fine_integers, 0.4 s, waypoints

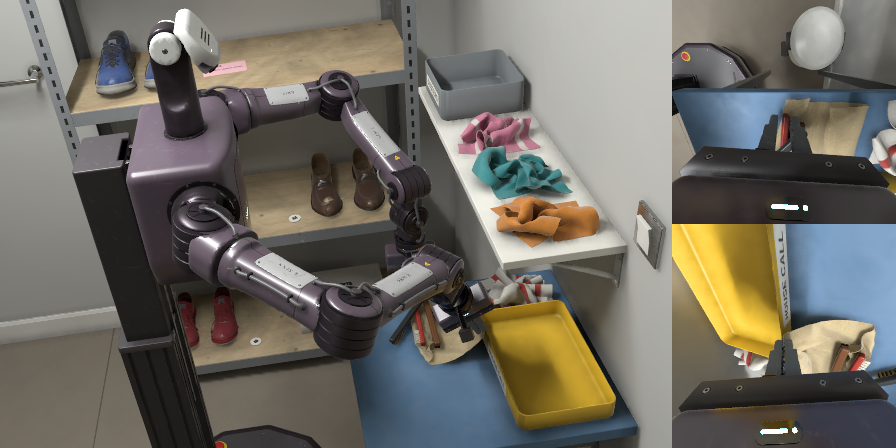R 575 -134 81, 42 28 -86, -90 0 -44, 2. L 475 74 31, 0 0 -100, 100 -9 0, 17. Base. Camera 240 -1318 1207, 4 82 -57, 99 -12 -9
57536,-13396,8113,-19112,17974,-1642,186,47513,7362,3105,-23146,-21234,6,1701,0,0,0

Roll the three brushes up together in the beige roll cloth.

57538,-13377,8160,-19109,17971,-1658,0,47028,6476,5779,-23694,-20669,16,2301,1,-7,3
